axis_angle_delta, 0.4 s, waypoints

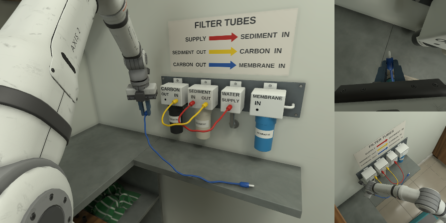R 629 358 190, 21 11 -97, 49 -87 1, 14. Camera 59 -200 483, 74 58 -35, 60 -80 -6

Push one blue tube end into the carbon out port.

position: 0.5 -4.7 4.1; rotation: 0.03 0.00 -1.00 18.3; gripper: 0.0
